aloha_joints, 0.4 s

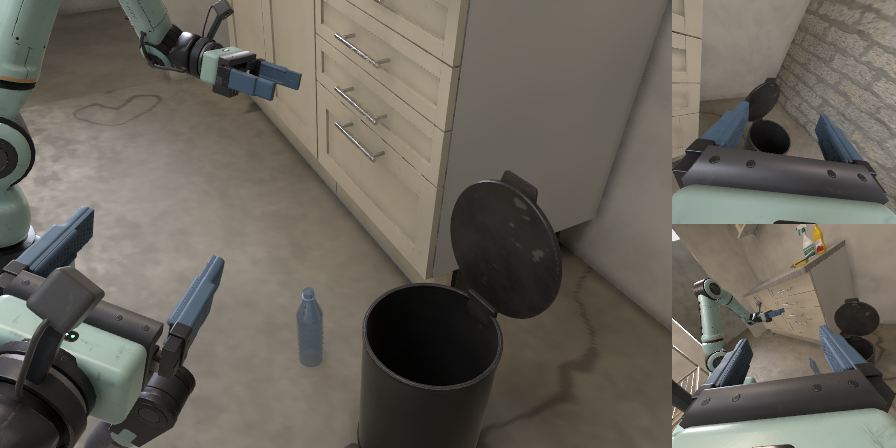R joints 10 14 7 88 62 93 79, 374 -79 858, -10 99 -7, 96 8 -28, 94. L joints 47 4 -29 127 99 88 44, 245 483 723, 99 -8 -15, -4 -96 27, 94. Torso joints 16. Camera 615 -356 1155, -24 74 -62, 95 31 0
[0.812, 0.062, -0.513, 2.225, 1.733, 1.528, 0.760, 1.00, 0.179, 0.247, 0.120, 1.533, 1.078, 1.615, 1.387, 1.00, 0.016]

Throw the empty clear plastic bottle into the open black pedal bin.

[0.808, 0.316, -0.495, 2.274, 1.923, 1.468, 0.502, 1.00, 0.179, 0.248, 0.120, 1.533, 1.078, 1.615, 1.387, 1.00, 0.016]
